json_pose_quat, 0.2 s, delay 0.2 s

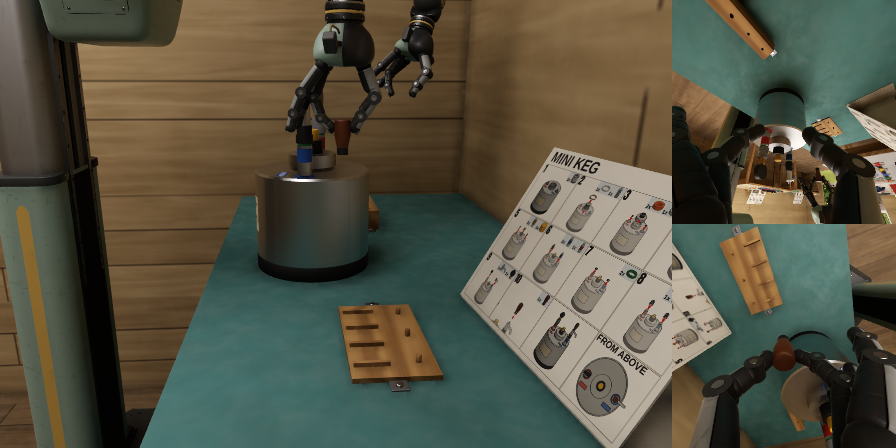R 426 -189 310, -1 1 -100, -97 24 2, 19, tips 0 -20 144, 23 77 145, 0 17 145, -23 78 145. L 605 253 346, -31 -32 -89, 71 -70 0, 42, tips 0 31 145, 23 -102 129, 0 -29 147, -23 -101 131. Base. Camera 355 -1030 388, 7 96 -28, 100 -7 0
{"right": {"position": [0.426, -0.189, 0.310], "rotation": [0.004, 0.617, -0.787, -0.007], "gripper": 0.019, "thumb": [0.000, -0.020, 0.144], "index": [0.023, 0.077, 0.145], "middle": [0.000, 0.017, 0.145], "ring": [-0.023, 0.078, 0.145]}, "left": {"position": [0.605, 0.253, 0.346], "rotation": [0.090, 0.898, 0.376, -0.211], "gripper": 0.042, "thumb": [0.000, 0.031, 0.145], "index": [0.023, -0.102, 0.129], "middle": [0.000, -0.029, 0.147], "ring": [-0.023, -0.101, 0.131]}, "base": [0.000, 0.000, 0.000]}

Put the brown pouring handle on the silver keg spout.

{"right": {"position": [0.398, -0.122, 0.372], "rotation": [0.006, 0.632, -0.775, -0.013], "gripper": 0.005, "thumb": [0.000, -0.005, 0.139], "middle": [0.000, -0.004, 0.136]}, "left": {"position": [0.605, 0.254, 0.346], "gripper": 0.043, "ring": [-0.023, -0.103, 0.129]}}
